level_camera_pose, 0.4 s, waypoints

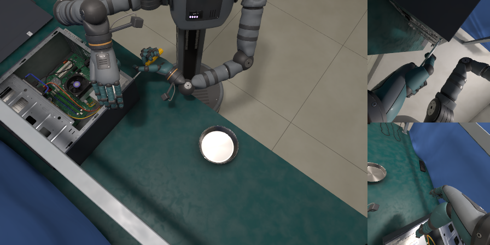R -178 726 385, 0 100 0, 13 0 -99, 96, tips 15 -12 123, 21 106 124, 4 106 125, -13 107 122, -28 104 102. L -126 835 619, -36 -77 52, 76 -57 -32, 0, tips 66 -89 59, 21 -40 62, 3 -42 68, -7 -33 65, -14 -30 60. Camera 1034, 2 93 35, 100 -2 0
R455681346500600500513500401096t500500500i500500500m500500500r500500500l500500500 L469709405464423552576443468000t500500500i500500500m500500500r500500500l500500500

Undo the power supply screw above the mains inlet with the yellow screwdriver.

R455682346500600500513500401096 L470708405469418548579450465000t496496495i500497502m505504496r497498496l503501500
